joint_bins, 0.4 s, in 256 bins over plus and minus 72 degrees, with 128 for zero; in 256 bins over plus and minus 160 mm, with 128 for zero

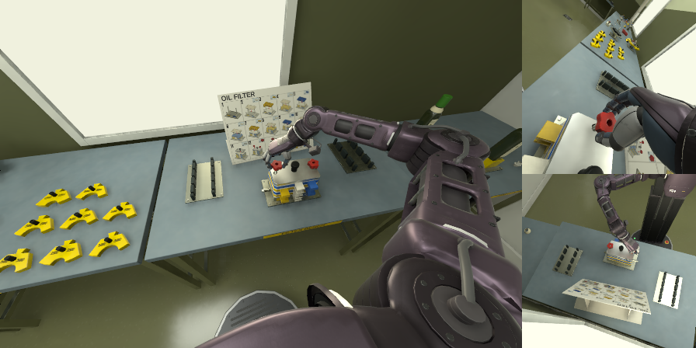R joints 81 65 -89 98 109 -54 -42, 484 -219 163, 0 0 -100, 40 92 0, 31, tips 12 17 104, 20 61 105, 5 62 105, -8 36 47, -18 35 43. Torso joints 734. Base. Head -20 50. Camera 123 -30 601, 60 -22 -77, -34 -94 0

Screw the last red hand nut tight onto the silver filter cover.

128 128 124 127 129 131 126 53 128 128 128 128 128 128 128 128 128 128 128 128 128 128 128 129 128 128 128 128 128
